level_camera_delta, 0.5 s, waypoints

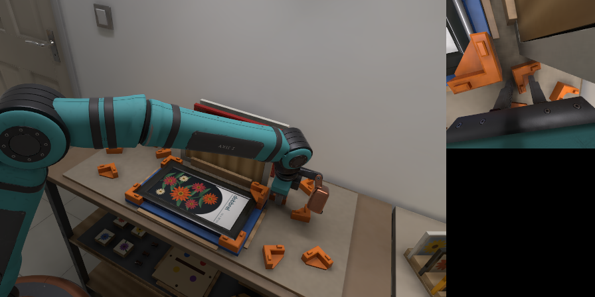R 227 609 632, 10 97 23, 41 -25 88, 32. Camera 645, 4 57 82, 100 -8 0

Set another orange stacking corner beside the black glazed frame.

R500498500500499500468
